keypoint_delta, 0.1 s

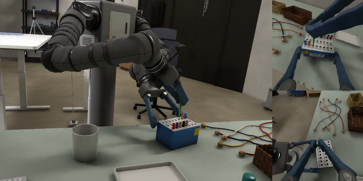R 174 228 746, 61 70 38, 53 0 -85, 8. L 142 313 757, 43 57 -69, -85 0 -53, 119. Camera 372, 2 27 96, 100 -8 0

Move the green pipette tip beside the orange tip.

R500528500502500496498500504 L500500500509500506491500494
